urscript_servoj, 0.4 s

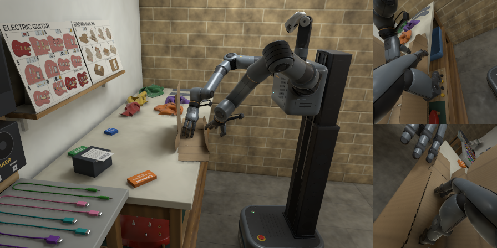R joints 78 56 -94 103 95 -27 -26, 572 -48 856, 14 -1 -99, 17 99 2, 96, tips 17 -12 121, 29 106 123, 6 108 124, -18 107 121. L joints 113 67 -132 128 128 -11 -38, 433 108 884, -4 -2 -100, -24 97 -1, 72, tips 35 -60 102, 33 -143 96, 6 -154 100, -22 -145 96. Torso joints 647. Base. Camera 589 1389 1465, 1 -93 -37, -100 -1 2
servoj([1.3614, 0.9703, -1.6476, 1.7953, 1.6547, -0.4704, -0.4514]) # right
rq_move(0) # right
set_thumb([0.017, -0.012, 0.121]) # right
set_index([0.029, 0.106, 0.123]) # right
set_middle([0.006, 0.108, 0.124]) # right
set_ring([-0.018, 0.107, 0.121]) # right
servoj([1.9700, 1.1779, -2.3111, 2.2407, 2.2372, -0.1846, -0.6627]) # left
rq_move(64) # left
set_thumb([0.035, -0.060, 0.102]) # left
set_index([0.033, -0.143, 0.096]) # left
set_middle([0.006, -0.154, 0.100]) # left
set_ring([-0.022, -0.145, 0.096]) # left
set_torso([0.647])
set_base([0.000, 0.000, 0.0000])

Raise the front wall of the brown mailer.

servoj([1.3626, 0.9341, -1.6616, 1.7600, 1.6604, -0.5046, -0.4522]) # right
set_thumb([0.018, -0.008, 0.122]) # right
set_index([0.029, 0.108, 0.123]) # right
set_middle([0.006, 0.110, 0.126]) # right
servoj([2.0829, 0.9657, -2.3217, 2.1011, 2.2828, -0.3875, -0.4751]) # left
set_index([0.033, -0.143, 0.095]) # left
set_middle([0.006, -0.156, 0.098]) # left
set_ring([-0.022, -0.143, 0.099]) # left
set_base([0.000, 0.000, 0.0001])
